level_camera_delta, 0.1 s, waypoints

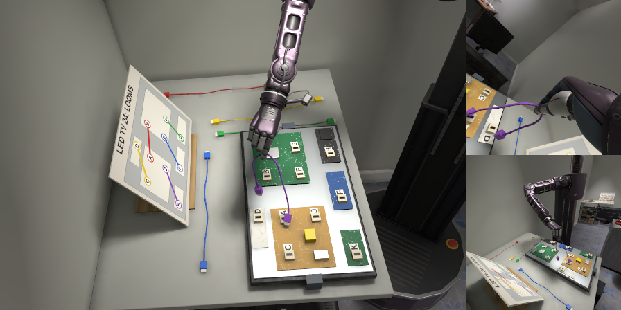R 27 775 623, -24 91 -35, -22 -40 -89, 0, tips 15 36 106, 14 44 106, 5 37 59, -8 34 53, -18 33 48. Base. Camera 1040, -5 78 63, 100 6 0

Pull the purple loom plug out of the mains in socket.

R520510560512525490500t498508497i501495498m500500500r500500500l500500501 B500500500
